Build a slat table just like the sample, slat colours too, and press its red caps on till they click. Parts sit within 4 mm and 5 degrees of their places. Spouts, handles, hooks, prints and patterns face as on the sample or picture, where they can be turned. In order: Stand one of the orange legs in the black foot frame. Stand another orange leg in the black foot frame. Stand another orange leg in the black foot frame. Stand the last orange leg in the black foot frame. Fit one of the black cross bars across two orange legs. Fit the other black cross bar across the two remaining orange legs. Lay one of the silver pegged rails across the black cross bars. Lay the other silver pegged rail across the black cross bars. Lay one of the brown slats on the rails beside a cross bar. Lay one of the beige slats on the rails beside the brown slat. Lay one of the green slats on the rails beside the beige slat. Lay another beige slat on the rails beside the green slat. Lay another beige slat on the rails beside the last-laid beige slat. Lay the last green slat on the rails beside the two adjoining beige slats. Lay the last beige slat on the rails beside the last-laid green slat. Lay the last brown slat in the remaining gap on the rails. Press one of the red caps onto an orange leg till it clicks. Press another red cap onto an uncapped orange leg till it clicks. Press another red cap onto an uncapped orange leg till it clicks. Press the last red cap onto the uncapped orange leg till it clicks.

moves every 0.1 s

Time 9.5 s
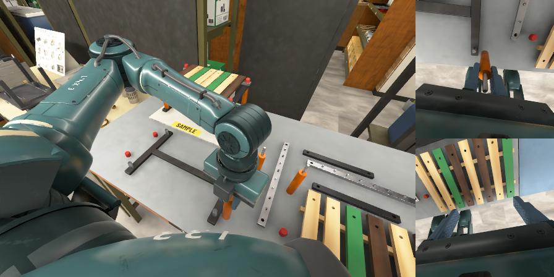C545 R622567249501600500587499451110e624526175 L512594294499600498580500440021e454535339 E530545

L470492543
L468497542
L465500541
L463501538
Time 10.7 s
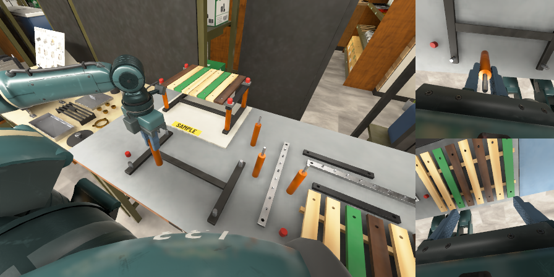C545 R622567249501600500587499451110e625526175 L458593334501600498580498440021e391539306 E530545

L449500511
Re500500499 L450500508e480506461
L455500506
L463501504
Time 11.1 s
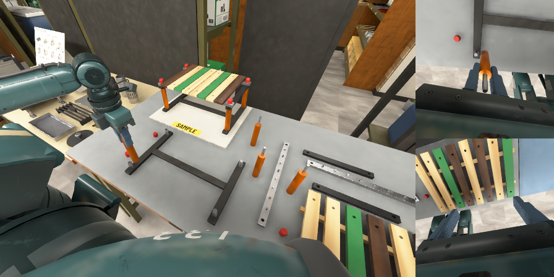C545 R622567249501600500587499451110e625526175 L438593337501600499580498440021e382541289 E530545

L475506502
L488510501
L496508500
hold
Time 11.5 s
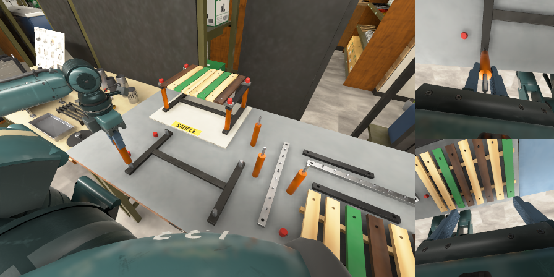C545 R622567249501600500587499451110e624526175 L433596338501600499580499440021e380542284 E530545

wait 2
L501500500
L500501501
L500503501
L500505500
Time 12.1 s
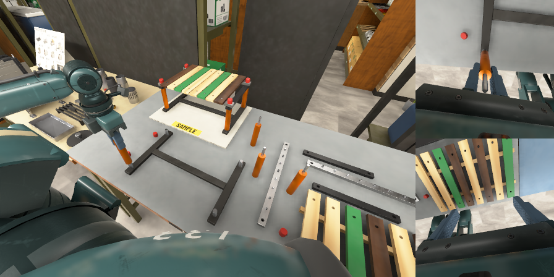C545 R622567249501600500587499451110e624526175 L433597338501600499580499440021e380541284 E530545

L500505500
L499505500
L499506500
L500506500
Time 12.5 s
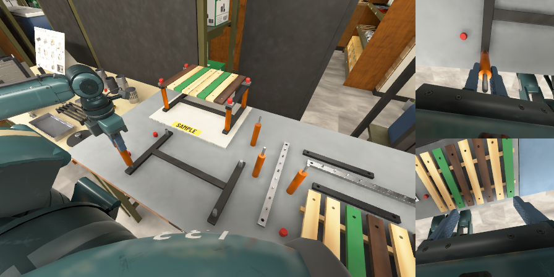C545 R622567249501600500587499451110e624526175 L433600338501600499580499440021e380541284 E530545

L500506500
L500505500
L500505500
L500506500
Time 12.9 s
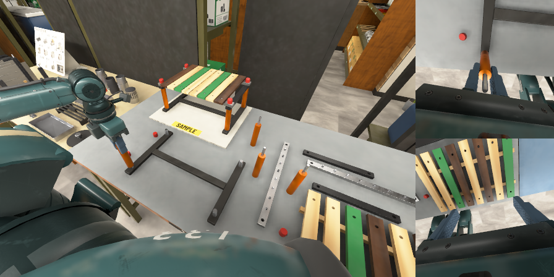C545 R622567249501600500587499451110e624526175 L433602338501600499580499440021e380541284 E530545

L500506500
L500505500
L500505500
L500505499
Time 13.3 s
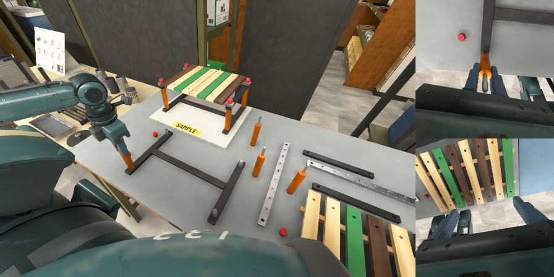C545 R622567249501600500587499451110e624526175 L433605338501600499580499440021e380541284 E530545

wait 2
L500500500
hold
L500500500500500500512
hold
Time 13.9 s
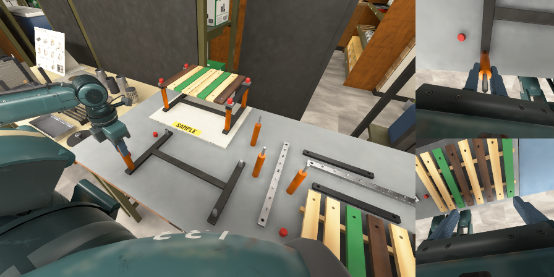C545 R622567249501600500587499451110e624526175 L433605338501600499580499440024e380541284 E530545

hold
hold
hold
hold
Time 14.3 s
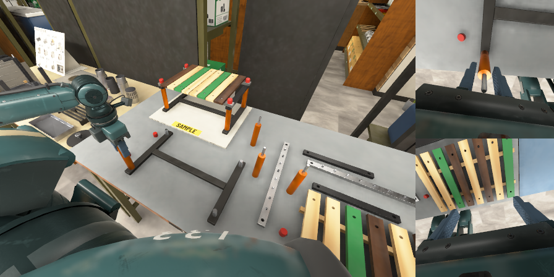C545 R622567249501600500587499451110e624526175 L433605338501600499580499440033e380541284 E530545

hold
hold
L500491500500500500508
L500480500
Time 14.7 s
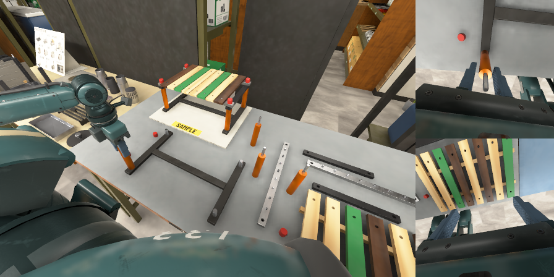C545 R622567249501600500587499451110e624526175 L433604338501600499580499440037e380541284 E530545

L500469500e500503499
L503463500e501503503
L516463504e506501517
L531471509
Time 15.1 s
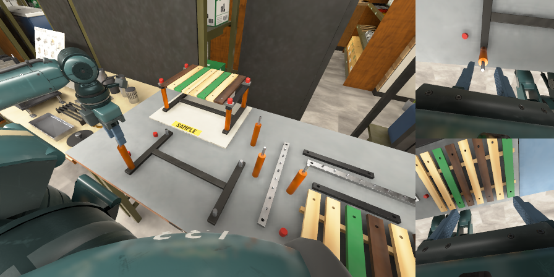C545 R622567249501600500587499451110e625526175 L436589339501600499580499440041e381542287 E530545

L542484513
L548495514
L550501514
L550502514
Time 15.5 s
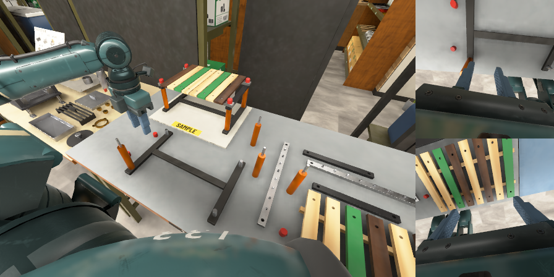C545 R622567249501600500587499451110e624526175 L455585344500600499580499440041e391539306 E530545

L551502514
L551501514
L550501514501500499500e539492533
L550501513
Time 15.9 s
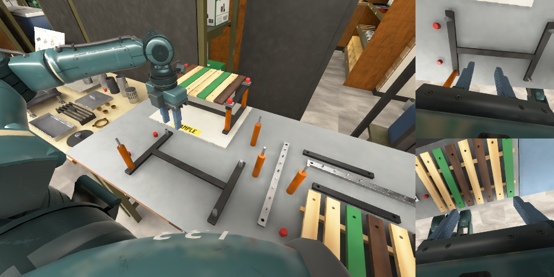C545 R622567249501600500587499451110e624526175 L474585349500600499580499440041e407536323 E530545

L550500514
L550501514
L550502514
L550501514
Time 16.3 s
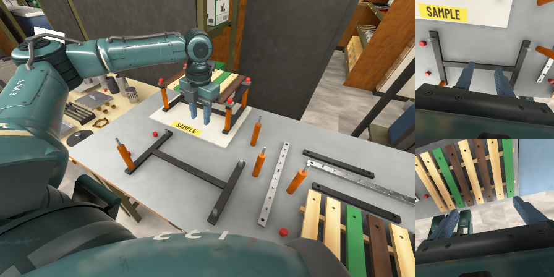C545 R622567249501600500587499451110e624526175 L498586356500600499580499440041e426534334 E530545

L550501514
L550501513
L550501513
L550501514e552498503
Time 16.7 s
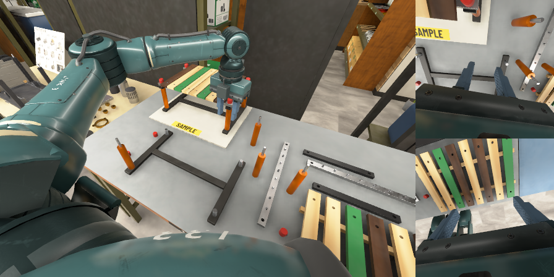C545 R622567249501600500587499451110e624526175 L520586362500600499580499440041e448534339 E530545

L549501514e553497499
L547501513
L542501512
L535501511
